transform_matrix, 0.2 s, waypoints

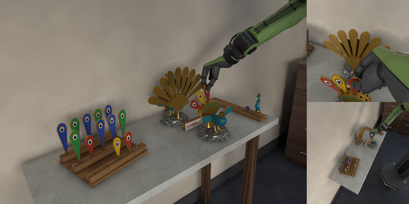R 350 -433 996, 26 17 -95, 65 -76 4, 0, tips 15 39 124, 24 53 125, 6 54 126, -10 37 60. Base. Camera 414 531 1317, 15 -92 -37, -99 -14 -6
matrix: 0.714 0.649 0.262 0.350 0.627 -0.759 0.173 -0.433 0.311 0.041 -0.950 0.996; gripper: 0.000; thumb: 0.015 0.039 0.124; index: 0.024 0.053 0.125; middle: 0.006 0.054 0.126; ring: -0.010 0.037 0.060
base: 0.000 0.000 0.000

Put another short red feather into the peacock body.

matrix: 0.714 0.649 0.261 0.351 0.627 -0.760 0.174 -0.432 0.311 0.040 -0.950 0.996; gripper: 0.002; thumb: 0.015 0.037 0.125; index: 0.024 0.055 0.125; middle: 0.006 0.055 0.126; ring: -0.010 0.038 0.060
